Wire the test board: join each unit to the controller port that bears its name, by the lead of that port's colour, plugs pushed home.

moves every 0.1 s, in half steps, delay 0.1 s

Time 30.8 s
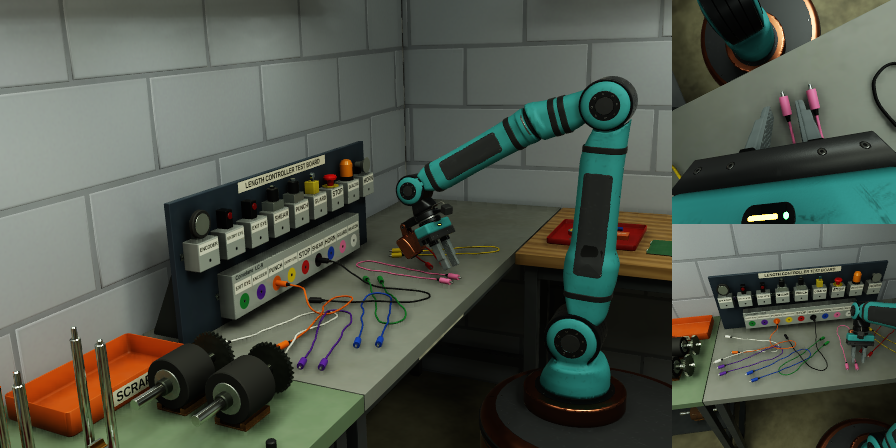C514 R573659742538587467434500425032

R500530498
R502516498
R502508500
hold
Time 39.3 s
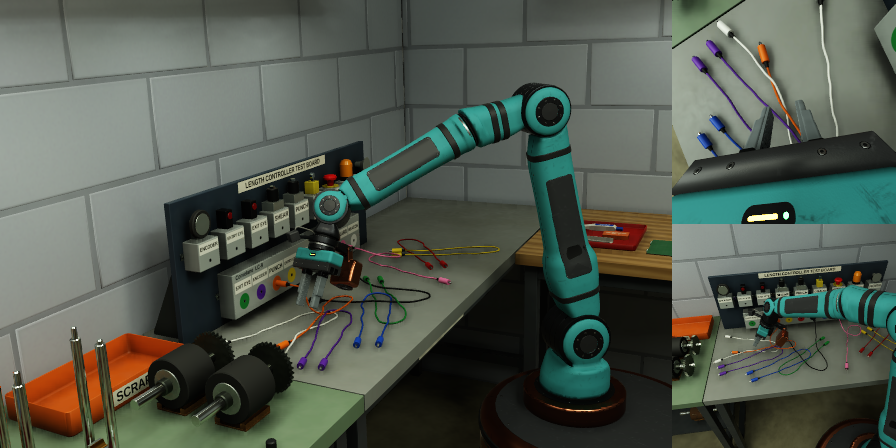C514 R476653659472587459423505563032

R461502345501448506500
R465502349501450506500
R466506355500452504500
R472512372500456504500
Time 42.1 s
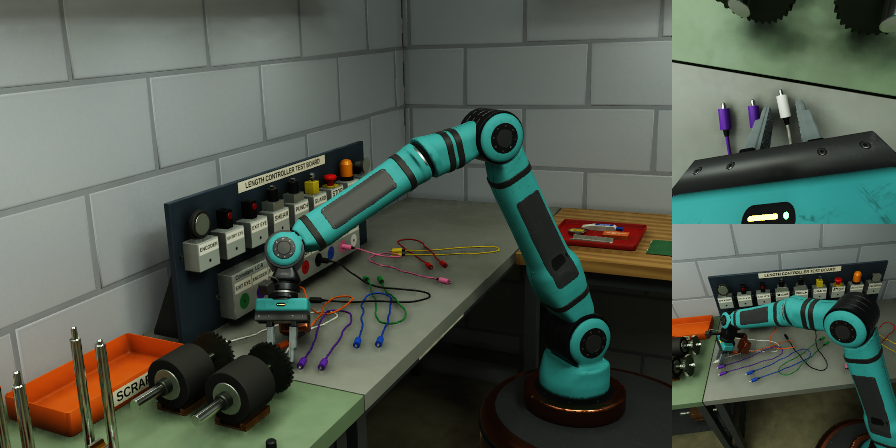C514 R465665615494587450401500512032

R502498502500500500468
hold
hold
hold
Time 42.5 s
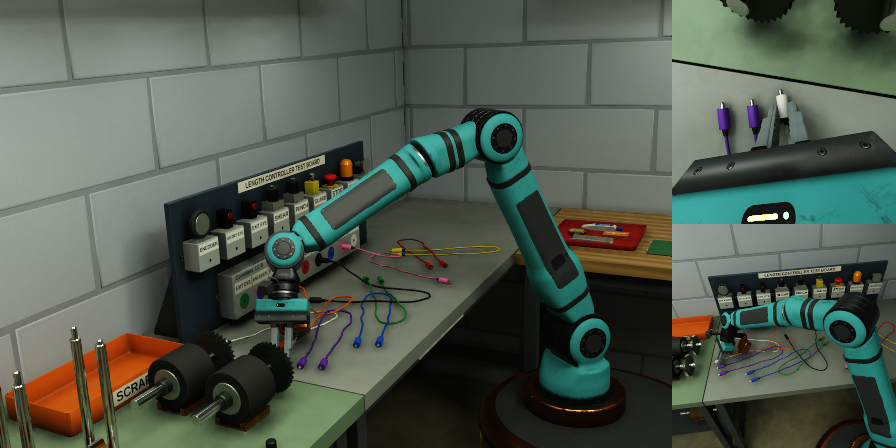C514 R465666615495587450401500512013

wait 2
R502474502500502500500
R503448506500506500500
R502412522500510502500
R498390538500516502500
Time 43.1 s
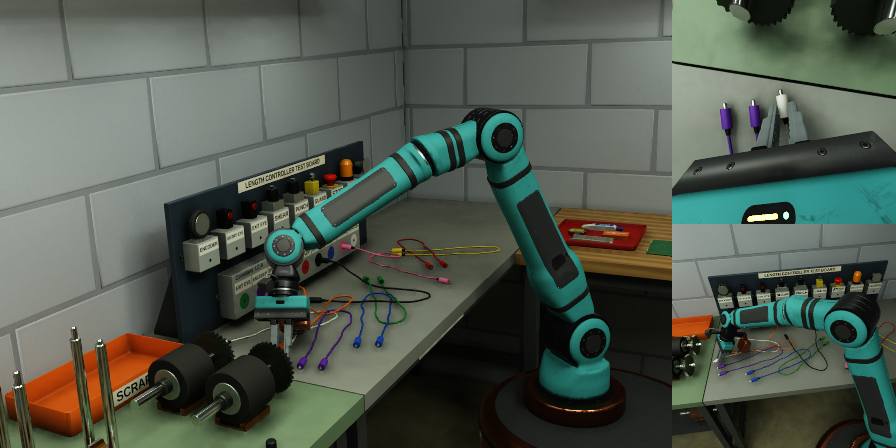C514 R465663615494587450401501513013

R488372554498522500500
R474364557498530498500
R460360553500534498500
R450358542500536500500
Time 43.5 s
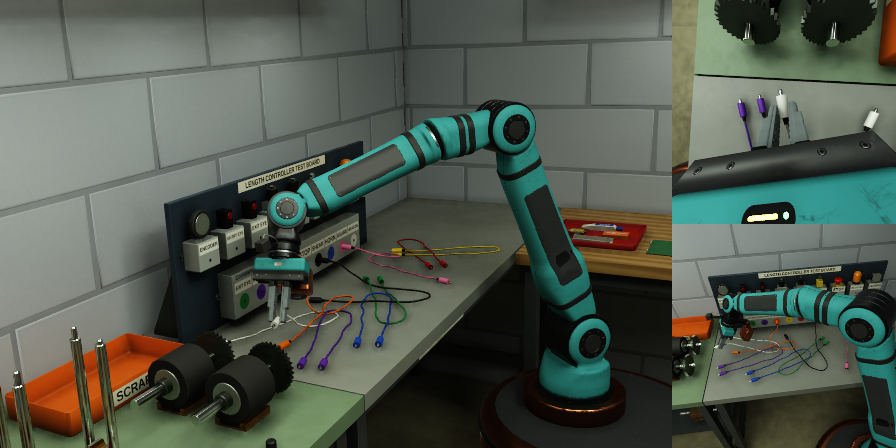C514 R463642623488586451403501525013

R447354528500536500500
R447352516500534500500
R450350506500532500500
R458350503498532502500
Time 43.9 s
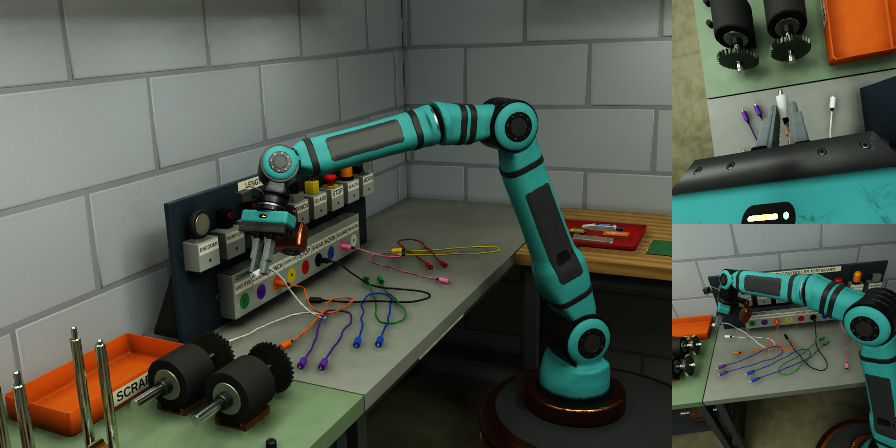C514 R454618629479587455411501545013

R476354519498532502500
R497362545498530502500
R525390584498530500500
R549422611498528500500
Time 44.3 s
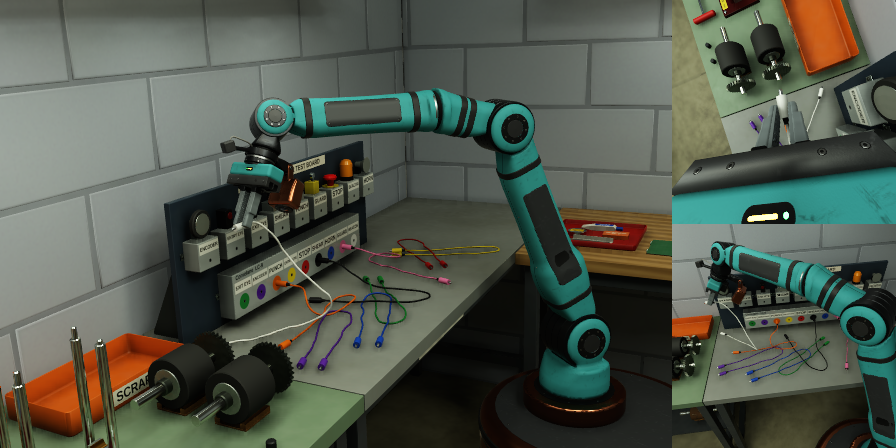C514 R448593632470586460421501561013

R565458630498530500500
R573482635500530500500
R576502636500532500500
R578516636500532498500
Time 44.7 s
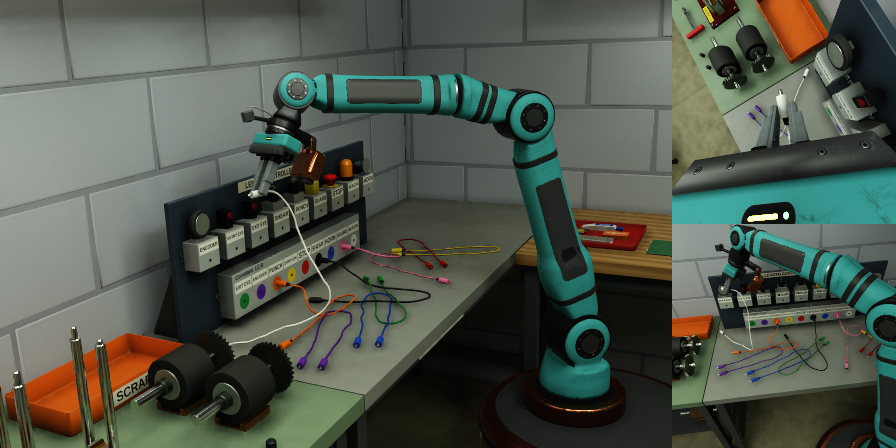C514 R457583653463586464433502574013

R576524636500532500500
R576530636502532498500
R575532634502532500500
R575534634502534498500
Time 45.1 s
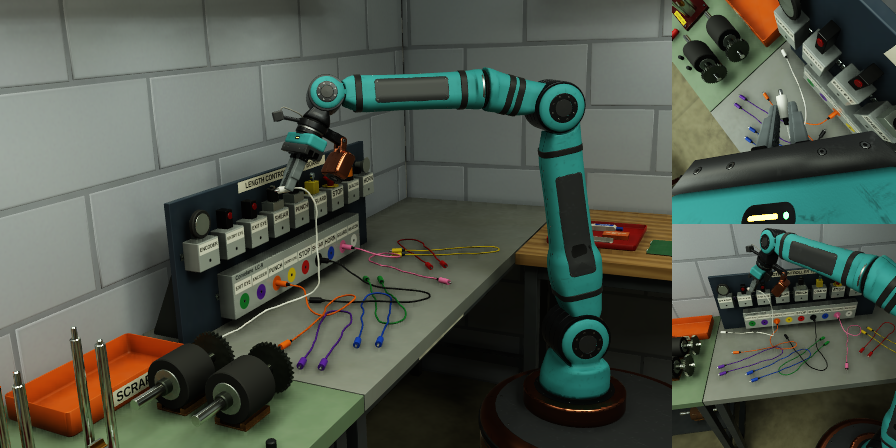C514 R470587677457586471449503586013

R575538634500534500500
R575540634500534500500
R573544633500534500500
R573546633500532500500
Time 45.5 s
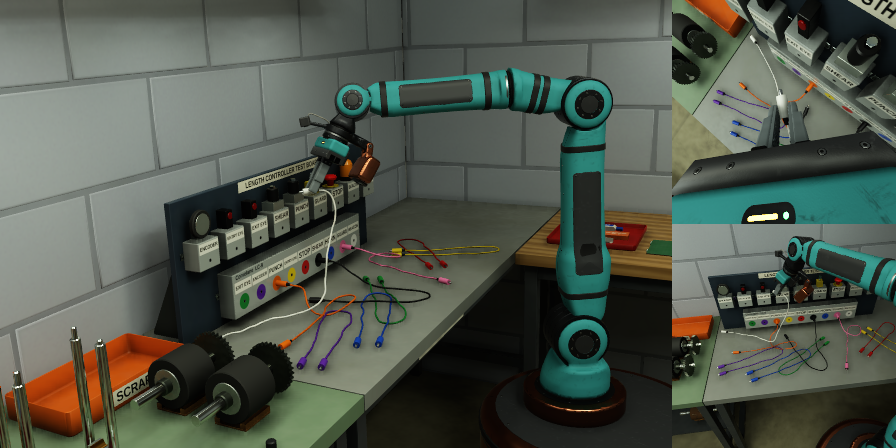C514 R483594700452585480467504594013

R571548633500530498500
R573550633500530500500
R571554631500528500500
R569558629500528500500
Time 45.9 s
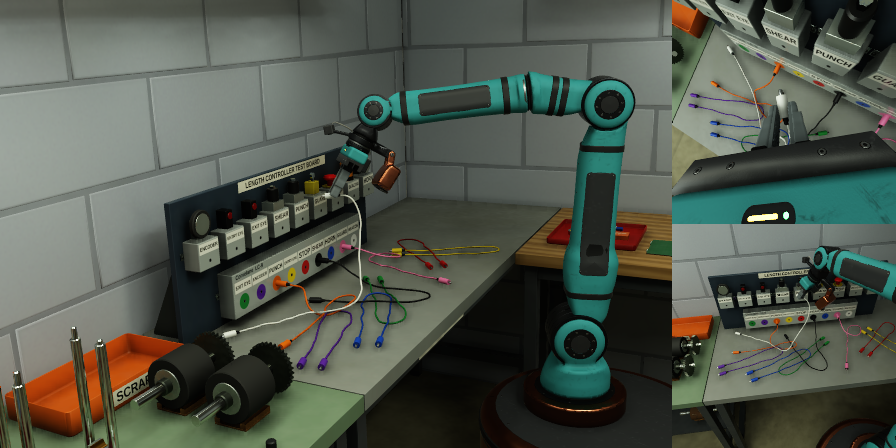C514 R497603726449585489487505599013

R565564630500528500500
R563568628500528500500
R560572626500530500500
R558574626500534500500
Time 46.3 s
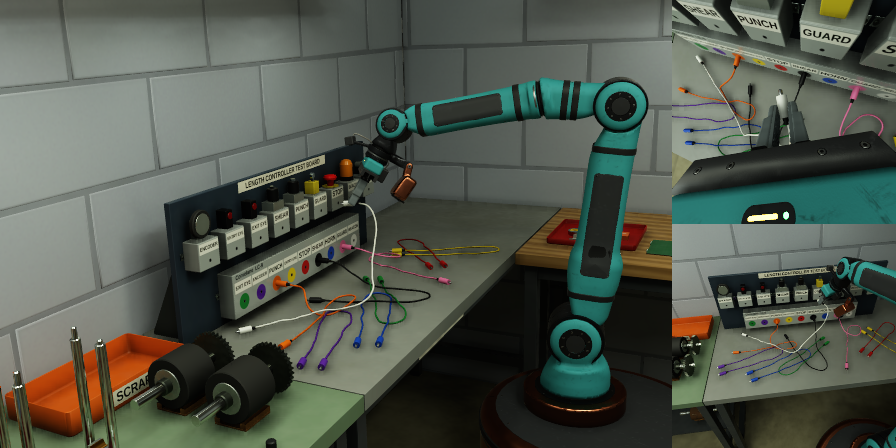C514 R507613745447585496501506600013

R556580627500538498500
R552586625502542498500
R544596620502542498500
R535602615502542498500
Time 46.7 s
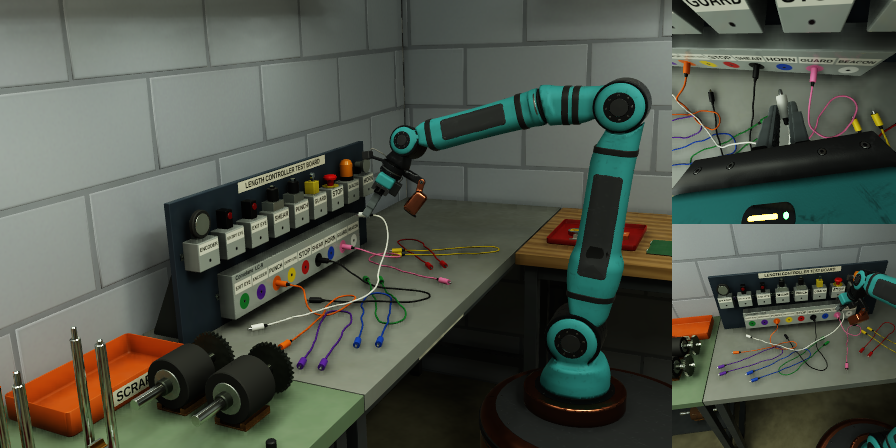C514 R518627767448585506522507597013

R520606606502536498500
R507602598502530498500
R487580580502520500500
R475554561502512500500
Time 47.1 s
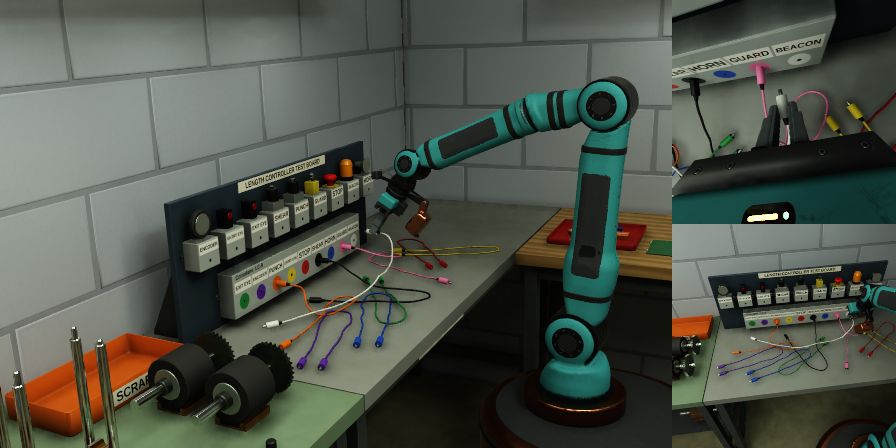C514 R522645786451585518543506590013

R472528537
R478510521500504500500
R489502507500502500500
hold
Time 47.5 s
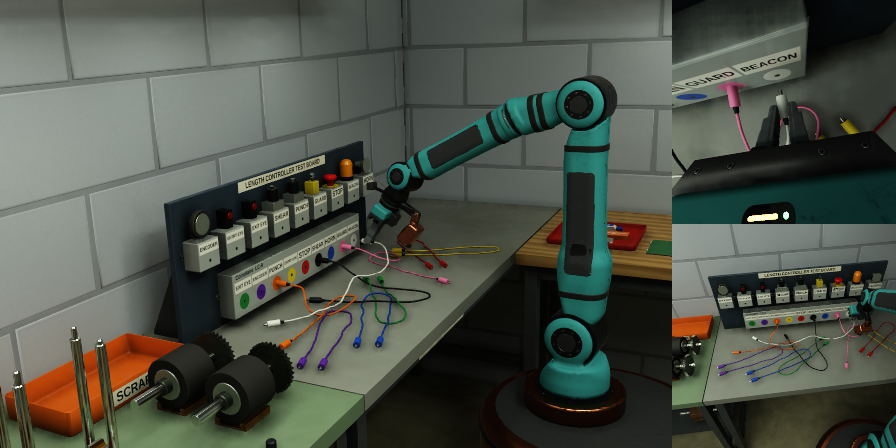C514 R518653795452585521548505587013

R500498500
hold
hold
hold
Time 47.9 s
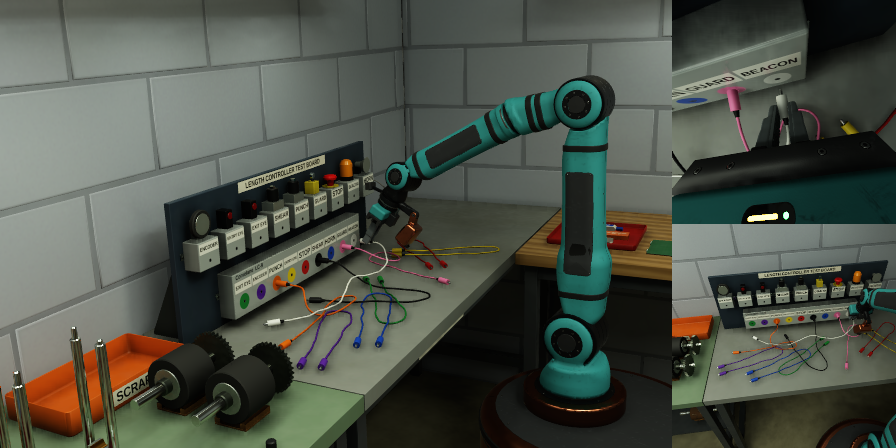C514 R517653795453585521549505587013

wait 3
R502498498
hold
hold
R490498503
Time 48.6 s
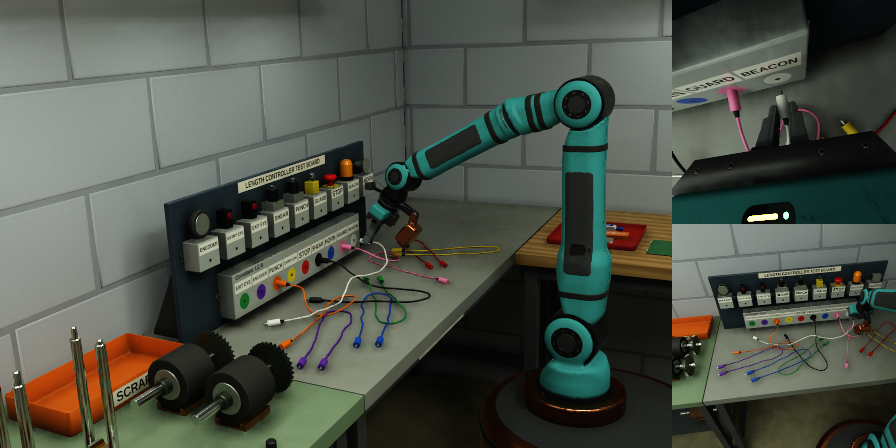C514 R517653795453585521549505587013

R481500508
R477500511
R483498510
R487494508
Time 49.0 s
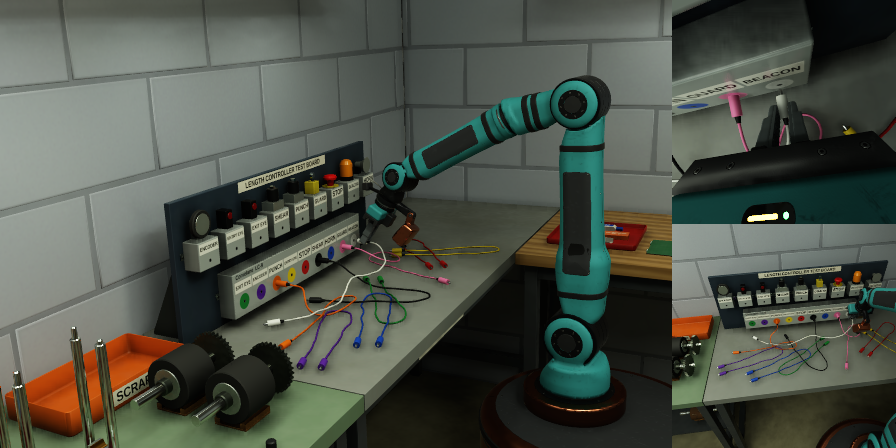C514 R514654796453586521549505587013

R487496508
R485496508
R485496508
hold
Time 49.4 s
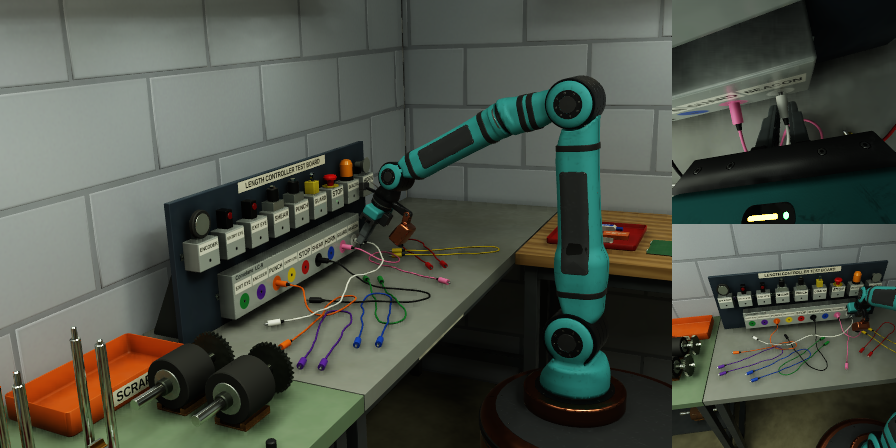C514 R513653797454586521549505587013

hold
R498496500
R502496498
R504496498
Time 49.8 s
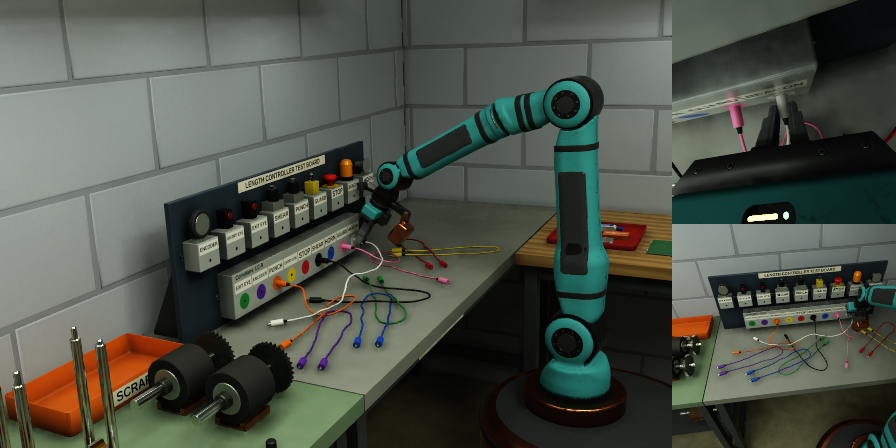C514 R512653798454586521549505587013

hold
hold
R502496498500500500518
hold
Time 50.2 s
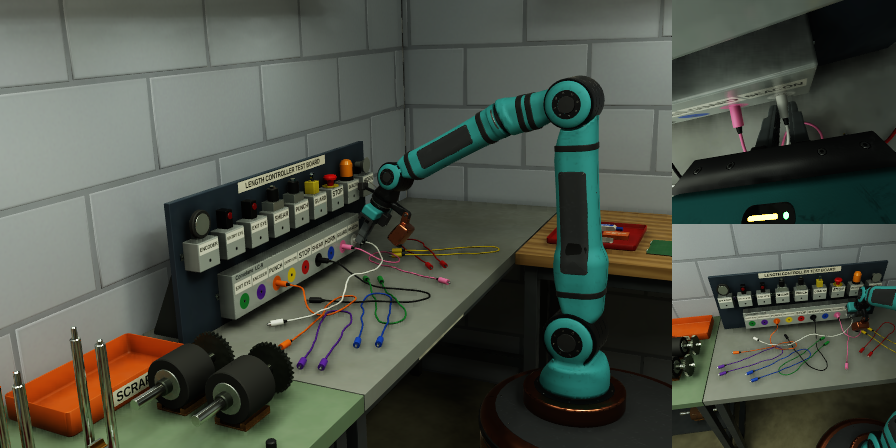C514 R512653798453586521549505587013

hold
hold
R507490491500498500500
R518474480500494500500
R519460452500488500500
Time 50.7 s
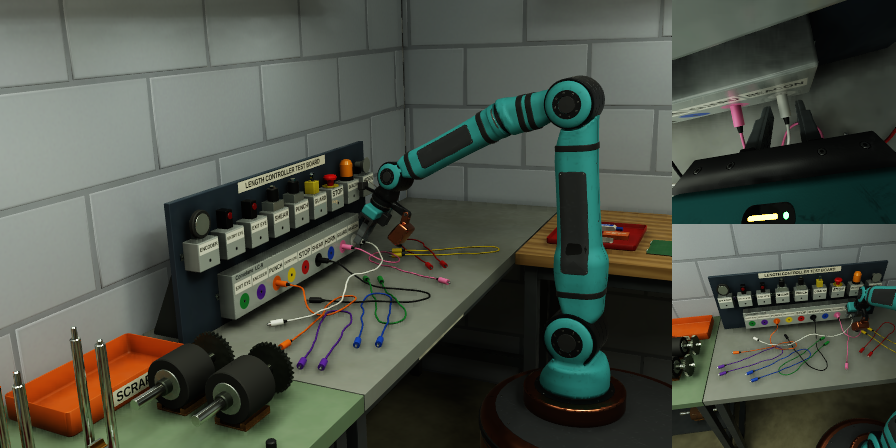C514 R512653797453586521549505587031

R507454419500480498500
R483464387502474498500
R461476368502468496500
R448488357500466496500
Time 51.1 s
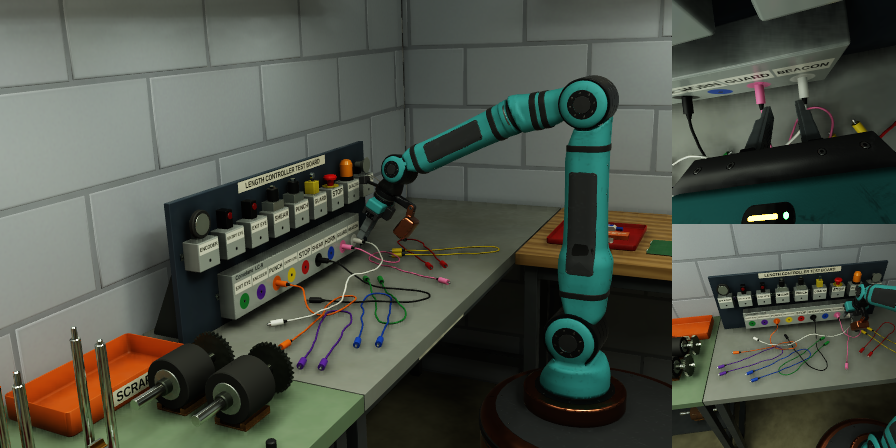C514 R513646786452586517540505592031

R443494353500464496500
R443496353500464496500
R445496351500464496500
R445498351500466496500
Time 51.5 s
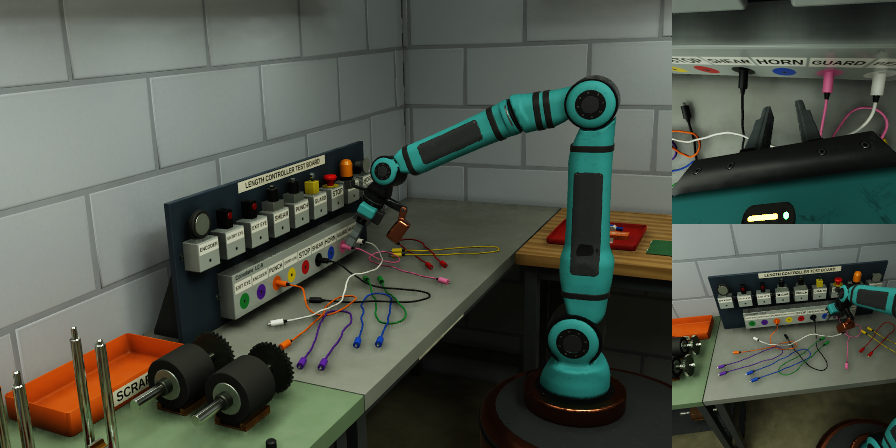C514 R504645761452587508521503598031

R445500351500468496500
R445504351500470496500
R447504351500472498500
R447506351500472498500
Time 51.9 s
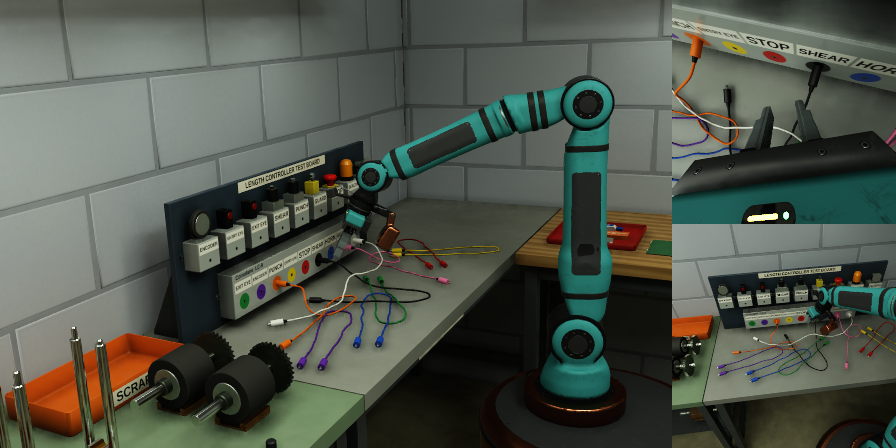C514 R494645735454589499502502600031

R445508353500474498500
R442512356500476498500
R436514358500478498500
R432516361502478500500
